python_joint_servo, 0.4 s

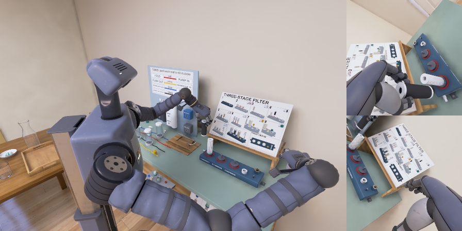R joints 60 17 -14 63 73 -83 -61, 697 -140 260, 29 30 -91, 22 90 37, 96, tips 15 -12 123, 21 106 124, 4 106 125, -13 107 122, -28 104 102. L joints 34 59 -11 122 65 -86 -12, 501 320 253, 23 24 -94, -74 67 -1, 25, tips 15 -26 124, 24 -66 126, 6 -66 125, -10 -43 56, -22 -42 51. Torso joints 747. Base. Camera 213 -602 742, 9 91 -41, 99 -12 -3
right.servo_j([1.055, 0.290, -0.241, 1.101, 1.269, -1.452, -1.071])
right.gripper.move(0.096)
right.move_thumb(0.015, -0.012, 0.123)
right.move_index(0.021, 0.106, 0.124)
right.move_middle(0.004, 0.106, 0.125)
right.move_ring(-0.013, 0.107, 0.122)
right.move_little(-0.028, 0.104, 0.102)
left.servo_j([0.591, 1.026, -0.187, 2.128, 1.133, -1.502, -0.204])
left.gripper.move(0.025)
left.move_thumb(0.015, -0.026, 0.124)
left.move_index(0.024, -0.066, 0.126)
left.move_middle(0.006, -0.066, 0.125)
left.move_ring(-0.010, -0.043, 0.056)
left.move_little(-0.022, -0.042, 0.051)
torso.move(0.747)
base.move(0.000, 0.000, 0.000)

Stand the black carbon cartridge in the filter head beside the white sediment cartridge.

right.servo_j([1.056, 0.289, -0.242, 1.103, 1.269, -1.453, -1.069])
left.servo_j([0.906, 0.758, -0.475, 1.971, 0.897, -1.620, -0.070])
left.gripper.move(0.010)
left.move_thumb(0.018, -0.052, 0.115)
left.move_index(0.022, -0.052, 0.121)
left.move_middle(0.006, -0.055, 0.120)
left.move_little(-0.021, -0.041, 0.052)
